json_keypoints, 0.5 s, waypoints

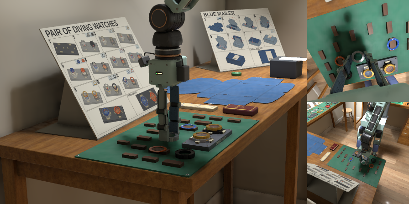R 544 80 37, 0 -1 -100, -9 -100 1, 45. Base. Camera 89 1231 399, 39 -89 -23, -92 -39 -2
{"arm": {"points": [544.0, 81.3, 157.2, 546.7, 113.0, 37.0, 540.8, 47.9, 37.5]}, "base": [0.0, 0.0, 0.000]}

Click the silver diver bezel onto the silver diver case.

{"arm": {"points": [471.9, 67.9, 182.2, 474.3, 96.6, 62.0, 468.8, 37.2, 62.5]}, "base": [-0.1, 0.0, 0.000]}
